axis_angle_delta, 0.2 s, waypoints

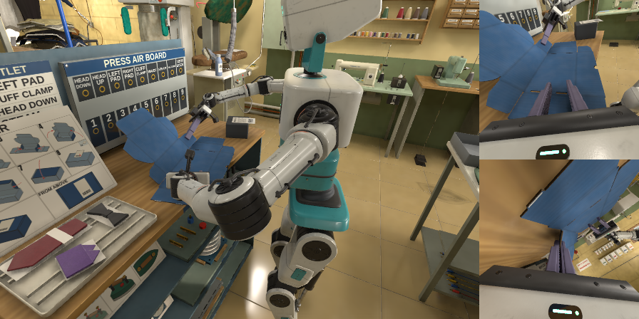R 554 -165 43, 16 89 -42, -65 42 63, 2. L 434 89 19, 21 -88 -43, -97 -23 0, 38. Base. Camera 142 832 525, 14 -86 -49, -98 -18 3

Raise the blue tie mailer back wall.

right position: -0.4 -0.1 -0.2; rotation: 0.24 -0.89 0.39 13.9; gripper: 0.0
left position: 0.0 0.1 -0.5; rotation: 0.81 0.58 0.01 0.7
base: 0.0 0.0 0.0
